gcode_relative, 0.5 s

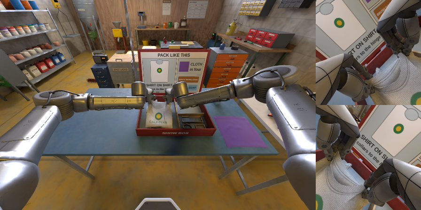R 734 -76 138, 10 2 -99, 97 24 11, 0, tips 17 43 134, 25 57 136, 4 51 135, -11 51 132. L 735 55 138, 11 -2 -99, -96 25 -11, 0, tips 17 -43 134, 27 -58 136, 2 -53 135, -11 -50 131. Base. Head 0 42. Camera 141 0 647, 74 0 -67, 0 -100 0

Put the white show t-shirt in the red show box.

T1 G91 G1 X21.8 Y0.0 Z-26.3 A0.0 B2.3 C-0.1 S0.0
T2 G91 G1 X22.1 Y0.3 Z-25.5 A0.0 B2.4 C0.4 S0.0
